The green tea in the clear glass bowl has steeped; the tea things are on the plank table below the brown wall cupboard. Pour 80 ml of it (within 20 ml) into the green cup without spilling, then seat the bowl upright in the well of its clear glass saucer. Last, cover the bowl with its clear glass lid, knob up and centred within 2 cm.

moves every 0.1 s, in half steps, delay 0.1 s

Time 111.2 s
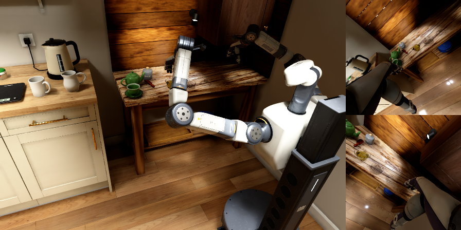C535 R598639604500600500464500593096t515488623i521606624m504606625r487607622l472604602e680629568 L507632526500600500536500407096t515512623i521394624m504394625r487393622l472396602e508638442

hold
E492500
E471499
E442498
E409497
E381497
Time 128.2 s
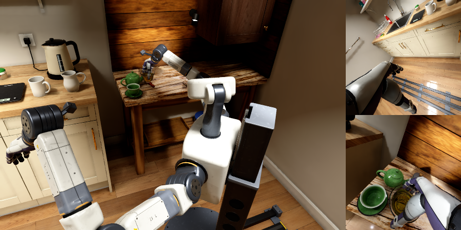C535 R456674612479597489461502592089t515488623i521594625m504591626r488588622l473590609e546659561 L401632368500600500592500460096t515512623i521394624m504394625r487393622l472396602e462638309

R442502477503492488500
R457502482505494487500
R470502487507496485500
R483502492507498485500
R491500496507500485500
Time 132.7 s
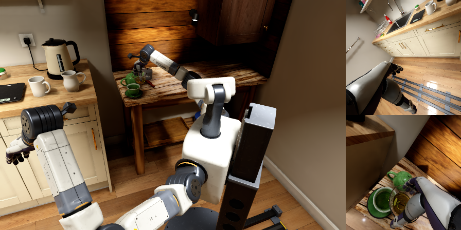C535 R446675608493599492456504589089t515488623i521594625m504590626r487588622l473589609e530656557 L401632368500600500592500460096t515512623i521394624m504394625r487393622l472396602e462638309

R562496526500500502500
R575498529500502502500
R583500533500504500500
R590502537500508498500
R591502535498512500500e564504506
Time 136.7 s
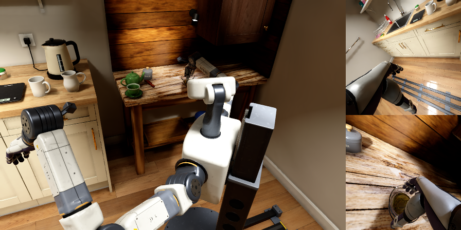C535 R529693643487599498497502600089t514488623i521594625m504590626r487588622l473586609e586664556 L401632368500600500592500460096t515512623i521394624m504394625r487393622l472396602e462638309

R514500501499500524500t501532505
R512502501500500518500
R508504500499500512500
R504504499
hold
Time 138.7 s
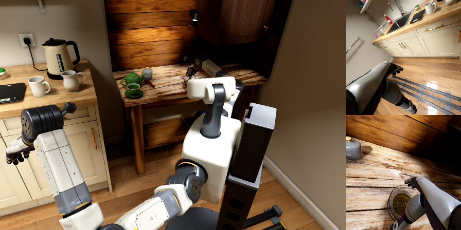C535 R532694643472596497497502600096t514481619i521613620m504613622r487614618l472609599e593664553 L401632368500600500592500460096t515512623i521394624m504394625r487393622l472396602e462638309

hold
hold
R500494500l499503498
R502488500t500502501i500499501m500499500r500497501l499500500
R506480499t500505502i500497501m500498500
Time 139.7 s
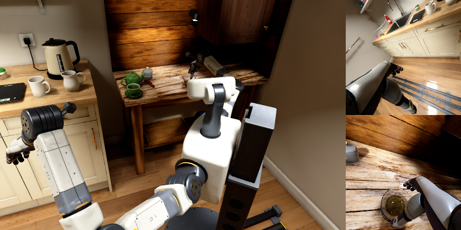C535 R538686645474597498499502600094t515492624i521600625m504602625r487601621l472601604e592664553 L401632368500600500592500460096t515512623i521394624m504394625r487393622l472396602e462638309

R563486522499512485500t500503501i500488500m500488500r500488500
R568492526500512484500t500504500i500488500m500488500r500488500l500492503
R568498526500512482500t500512500i500487500m500488500r500488500l500492503
R566504525500514482500i500494500m500489500r500489500l500490502
R562512524500514484500t500511500i500495500m500495500r500495500l500492501
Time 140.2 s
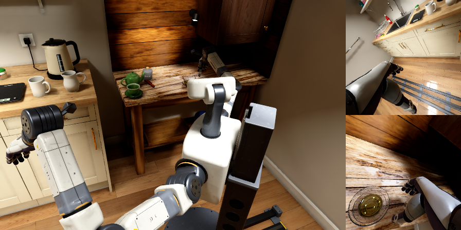C535 R555683651488599499510502599066t515502625i521581625m504583625r487583622l472590609e589664555 L401632368500600500592500460096t515512623i521394624m504394625r487393622l472396602e462638309

R553518520499510485500t500510500i500497500m500496500r500497500
R540520515501508488500t500502500i500498500m500499500l500495500
R528520510502506490500t500511499i500492499m500495499
R519518506501504494500t500504500i500499500m500499500
R512512503501502496500t500505500
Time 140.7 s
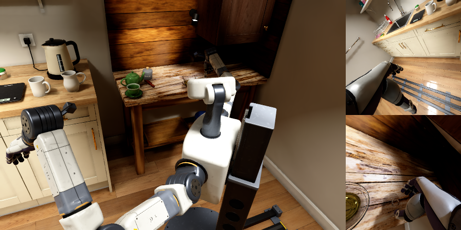C535 R567688655499600500518500598047t515514624i521575625m504576625r487578622l472581609e587664556 L401632368500600500592500460096t515512623i521394624m504394625r487393622l472396602e462638309

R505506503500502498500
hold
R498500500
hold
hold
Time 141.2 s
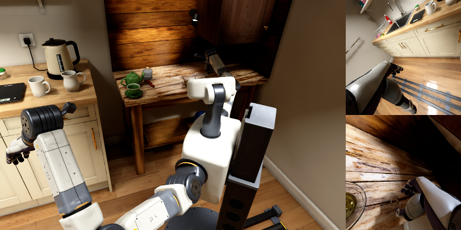C535 R568689656500600500519500598046t515516625i521577625m504577625r487578622l472580609e587664555 L401632368500600500592500460096t515512623i521394624m504394625r487393622l472396602e462638309

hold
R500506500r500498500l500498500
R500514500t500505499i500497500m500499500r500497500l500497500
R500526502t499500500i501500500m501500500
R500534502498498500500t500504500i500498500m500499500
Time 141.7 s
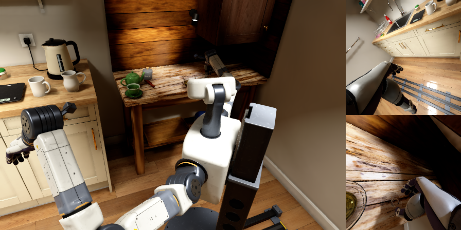C535 R568691656500600500519500598043t515518624i521576625m504577625r487576622l472578609e588664555 L401632368500600500592500460096t515512623i521394624m504394625r487393622l472396602e462638309

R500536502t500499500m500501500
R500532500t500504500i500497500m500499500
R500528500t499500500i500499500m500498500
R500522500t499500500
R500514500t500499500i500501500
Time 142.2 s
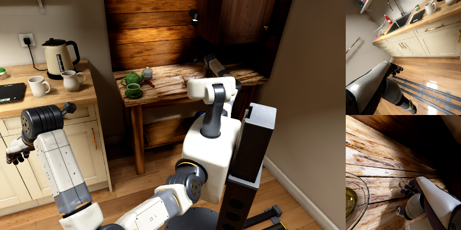C535 R568700656500600499519501598039t515520624i521574625m504575625r487575622l472578609e590664554 L401632368500600500592500460096t515512623i521394624m504394625r487393622l472396602e462638309

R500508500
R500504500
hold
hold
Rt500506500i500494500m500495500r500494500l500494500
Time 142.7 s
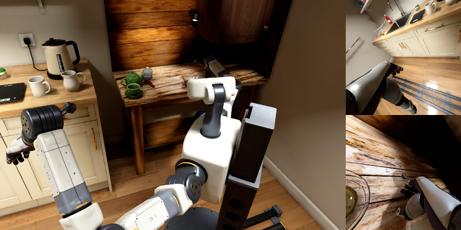C535 R568701656500600499519500598040t515520624i521574625m504575625r487575622l472578609e590664554 L401632368500600500592500460096t515512623i521394624m504394625r487393622l472396602e462638309

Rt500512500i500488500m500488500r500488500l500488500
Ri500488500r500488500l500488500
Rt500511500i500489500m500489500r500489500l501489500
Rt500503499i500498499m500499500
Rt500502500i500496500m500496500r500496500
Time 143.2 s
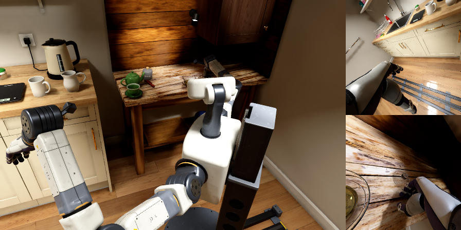C535 R568701656500600499519501598014t515532624i521561626m504561625r487561622l472563609e590664554 L401632368500600500592500460096t515512623i521394624m504394625r487393622l472396602e462638309

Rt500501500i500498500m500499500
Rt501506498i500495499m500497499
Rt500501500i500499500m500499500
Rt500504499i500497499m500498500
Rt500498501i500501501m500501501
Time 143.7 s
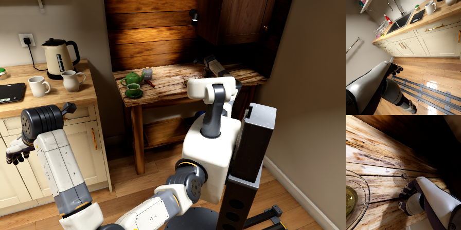C535 R568701656500600499519501598008t515536623i521557625m504559625r487559622l473561609e590664554 L401632368500600500592500460096t515512623i521394624m504394625r487393622l472396602e462638309

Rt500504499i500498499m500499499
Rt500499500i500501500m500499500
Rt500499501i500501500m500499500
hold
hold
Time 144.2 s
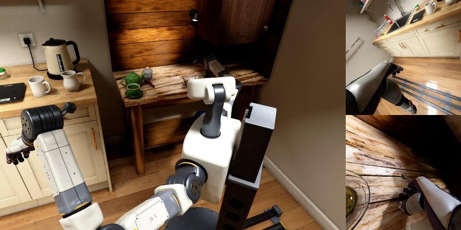C535 R568701656500600499519501598007t515536624i521557625m504558625r487559622l473561609e590664554 L401632368500600500592500460096t515512623i521394624m504394625r487393622l472396602e462638309

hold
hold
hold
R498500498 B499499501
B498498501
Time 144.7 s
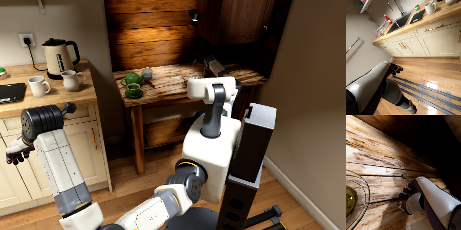C535 R568701656500600499519500598008t515535625i521558625m504558625r487559622l473561609e590664554 L401632368500600500592500460096t515512623i521394624m504394625r487393622l472396602e462638309

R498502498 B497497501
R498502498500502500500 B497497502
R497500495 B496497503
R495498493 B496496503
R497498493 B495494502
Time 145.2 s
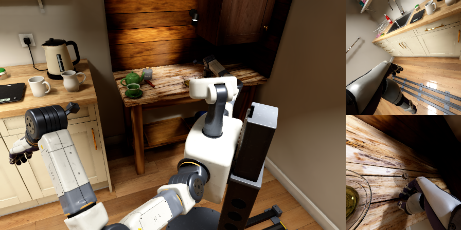C535 R567701656500600500519500598008t515535625i521558625m504558625r487559622l473561609e592664555 L404632368500600500592500461096t515512623i521394624m504394625r487393622l472396602e465638309

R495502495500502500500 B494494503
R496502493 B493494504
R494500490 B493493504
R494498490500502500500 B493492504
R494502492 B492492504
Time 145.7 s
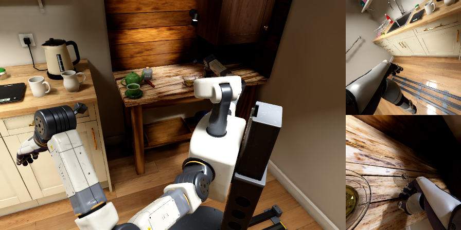C535 R567701656500600500518500598008t515535625i521558625m504558625r487559622l473561609e597664556 L409632367500600500593500462096t515512623i521394624m504394625r487393622l472396602e470638310

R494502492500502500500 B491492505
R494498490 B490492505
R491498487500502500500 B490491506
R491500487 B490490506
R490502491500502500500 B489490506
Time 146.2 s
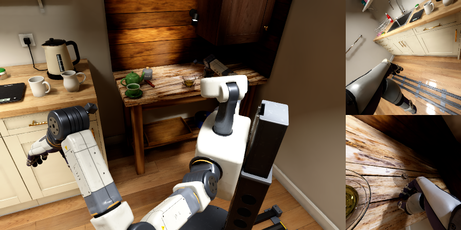C535 R567701656500600500518500598008t515535625i521558625m504558625r487559622l473561609e602663559 L417632367500600500593500464096t515512623i521394624m504394625r487393622l472396602e479638311

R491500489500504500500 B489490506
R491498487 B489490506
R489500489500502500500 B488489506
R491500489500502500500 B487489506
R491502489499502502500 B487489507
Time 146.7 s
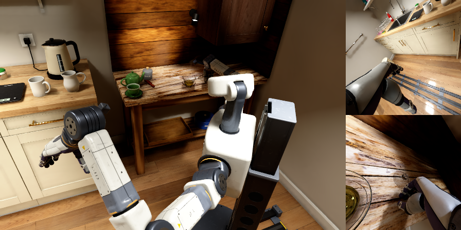C535 R567701656500600500518500598008t515535625i521558625m504558625r487559622l473561609e608663562 L426633367500600500594500466096t515512623i521394624m504394625r487393622l472396602e489638312

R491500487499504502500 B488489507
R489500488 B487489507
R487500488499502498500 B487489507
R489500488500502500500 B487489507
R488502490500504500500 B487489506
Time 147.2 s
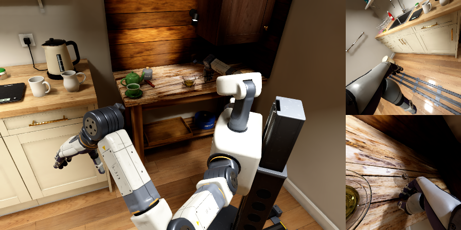C535 R567701656500600500518500598008t515535625i521558625m504558625r487559622l473561609e614663566 L436632366500600500595500469096t515512623i521394624m504394625r487393622l472396602e501638313

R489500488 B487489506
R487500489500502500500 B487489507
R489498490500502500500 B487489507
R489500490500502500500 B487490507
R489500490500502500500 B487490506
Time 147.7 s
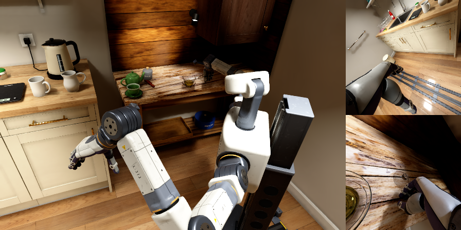C535 R567701656500600500518500598008t515535625i521558625m504558625r487559622l473561609e619663570 L447632366500600500596500471096t515512623i521394624m504394625r487393622l472396602e512638315

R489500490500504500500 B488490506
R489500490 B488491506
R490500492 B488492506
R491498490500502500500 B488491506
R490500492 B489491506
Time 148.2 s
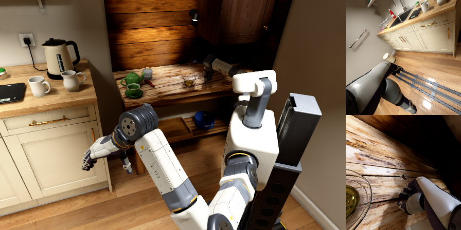C535 R567701656500600500518500598008t515535625i521558625m504558625r487559622l473561609e623663574 L456632366500600500596500473096t515512623i521394624m504394625r487393622l472396602e523638316

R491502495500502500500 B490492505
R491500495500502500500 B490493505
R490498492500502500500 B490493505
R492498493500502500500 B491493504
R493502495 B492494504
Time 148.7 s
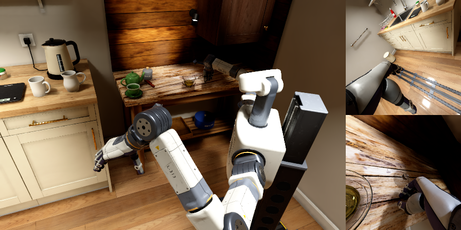C535 R567701656500600500518500598008t515535625i521558625m504558625r487559622l473561609e626663578 L464632366500600500597500475096t515512623i521394624m504394625r487393622l472396602e532638317

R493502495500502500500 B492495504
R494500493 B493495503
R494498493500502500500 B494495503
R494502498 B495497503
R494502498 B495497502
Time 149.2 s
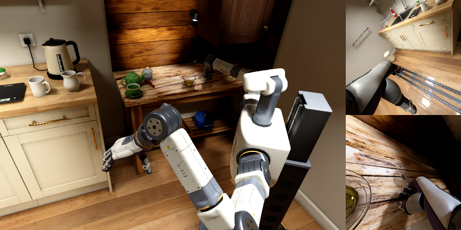C535 R567701656500600500518500598008t515535625i521558625m504558625r487559622l473561609e628663580 L469632366500600500597500477096t515512623i521394624m504394625r487393622l472396602e538638318

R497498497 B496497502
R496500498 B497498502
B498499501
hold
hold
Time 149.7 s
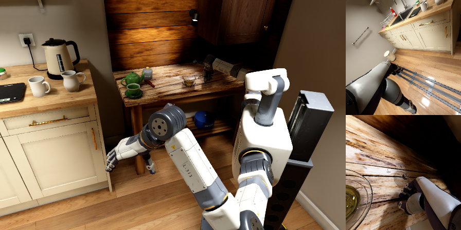C535 R567701656500600500518500598008t515535625i521558625m504558625r487559622l473561609e629663581 L472632366500600500597500477096t515512623i521394624m504394625r487393622l472396602e542638319

hold
R500494504t500495500i500505500m500505500r500505500l500504500
R500488506500498500500t500484500i500517501m500512500r500512500l499516500
R499478513500494500500t500482500i500518500m500518500r500518500l499517500
R500470520500492500500i500514500m500514500l500514500
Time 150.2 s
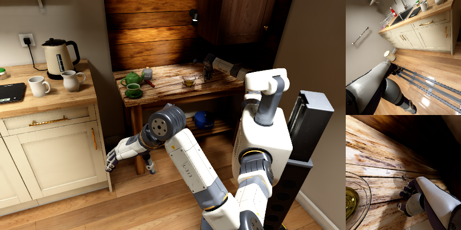C535 R567700657500600500517500599025t515527625i521568626m504566625r487566622l472570610e628663581 L472632366500600500597500477096t515512623i521394624m504394625r487393622l472396602e542638319

R501466529500492500500
R500470535500490500500m500503500
R498478545500488500500
R498486551502488501500
R499492554502488501500
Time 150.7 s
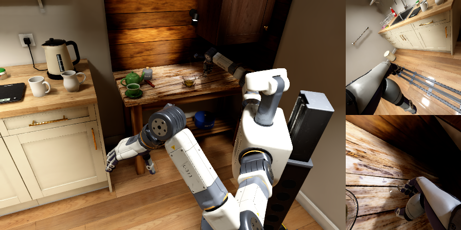C535 R567692666500600499508501600046t515516625i521577625m504577625r487578622l473580610e622664583 L472632366500600500597500477096t515512623i521394624m504394625r487393622l472396602e542638319

R500494556502488501500t500501500i500499500m500499500r500499500l500499500
R501500550500490500500
R500506541501492498500t500502500m500499500
R501514529503494499500t500501500i500499500m500499500r500499500l500499500
R500524515502496501500t500501500r500499500l500499500
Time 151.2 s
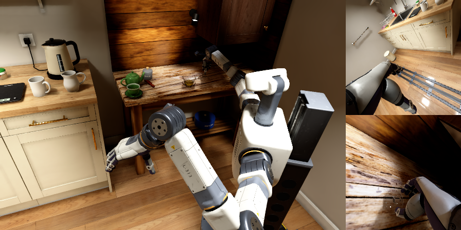C535 R567692679500600499498501600044t515518625i521576625m504576625r487577622l472579610e609664585 L472632366500600500597500477096t515512623i521394624m504394625r487393622l472396602e542638319

R501528507i500499500m500499500
R501530503
R500526500
R500522500
R500516500
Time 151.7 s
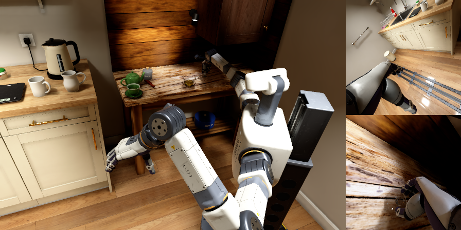C535 R567699680500600500497500600042t515518625i521575625m504575625r487576622l472578610e609666585 L472632366500600500597500477096t515512623i521394624m504394625r487393622l472396602e542638319

R500510500
hold
hold
Rt500506500i500494500m500494500r500494500l500495500
Rt500512500i500488500m500488500r500488500l500489500
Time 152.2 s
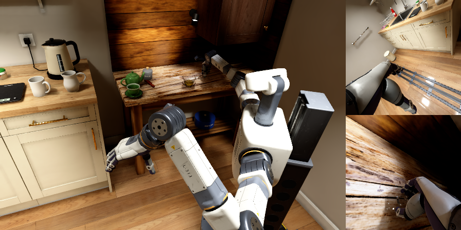C535 R567701680500600500497500600042t515518625i521575625m504575625r487576622l472578610e609666585 L472632366500600500597500477096t515512623i521394624m504394625r487393622l472396602e542638319

Rt500512500i500488500m500488500r500488500l500489500
Rt500512500i500488500m500488500r500488500l500489500
Rt500502499i500499500m500501500r500495500l500494500
Rt500506498i499498499m500501499
Rt501509497i499498498
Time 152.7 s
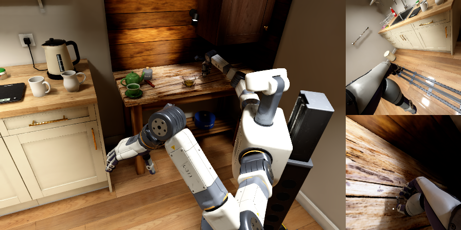C535 R567701680500600500497500600023t515527625i521565626m504564626r487561622l472563610e609666585 L472632366500600500597500477096t515512623i521394624m504394625r487393622l472396602e542638319

Rt501511497i500494498m500496499r500499500l500499500
Rt501509498i500493498r500497500l500497500
hold
hold
R500494500t500509498
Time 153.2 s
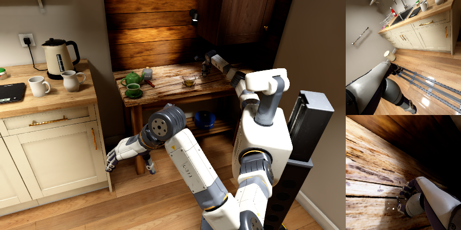C535 R567701680500600500497500600021t515528624i521565625m504565626r487558622l472560610e609666585 L472632366500600500597500477096t515512623i521394624m504394625r487393622l472396602e542638319

R500486500
R499474497
R495462496
R489450489
R483444480
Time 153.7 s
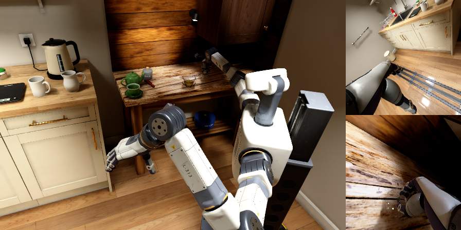C535 R566695679500600500497500600021t515528624i521565625m504565626r487558622l472560610e608665585 L472632366500600500597500477096t515512623i521394624m504394625r487393622l472396602e542638319

R474442469
R466444462
R458452454
R455462448
R450474444
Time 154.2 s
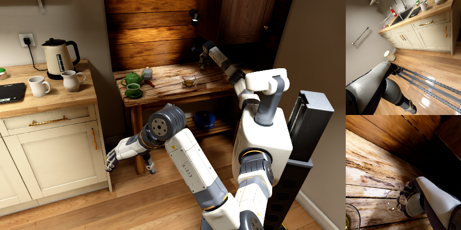C535 R558681670500600500497500600021t515528624i521565625m504565626r487558622l472560610e607663585 L472632366500600500597500477096t515512623i521394624m504394625r487393622l472396602e542638319

R450482444
R449492441
R446498438
R447502441e494498498
R450504444e492496499
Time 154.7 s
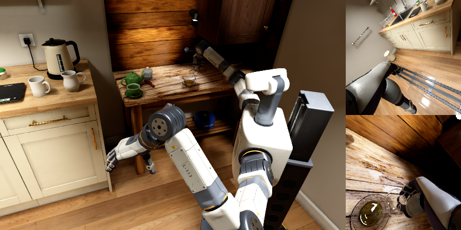C535 R544678654500600500497500600021t515528624i521565625m504565626r487558622l472560610e607664585 L472632366500600500597500477096t515512623i521394624m504394625r487393622l472396602e542638319

R457502452
R464502461
R477502473
R485502483
R492500492
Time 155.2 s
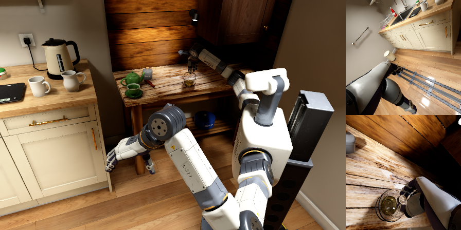C535 R535679644500600500497500600021t515528624i521565625m504565626r487558622l472560610e604664585 L472632366500600500597500477096t515512623i521394624m504394625r487393622l472396602e542638319

hold
hold
hold
R501504498
R501510498
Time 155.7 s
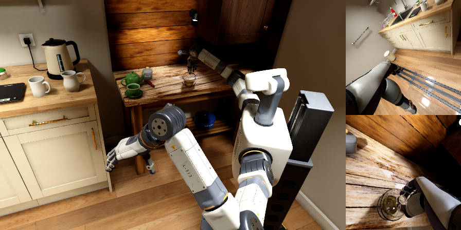C535 R534679643500600500497500600021t515528624i521565625m504565626r487558622l472560610e604664585 L472632366500600500597500477096t515512623i521394624m504394625r487393622l472396602e542638319

R499518497
R499522497500498500500
R501522498
R502516501
R500510500
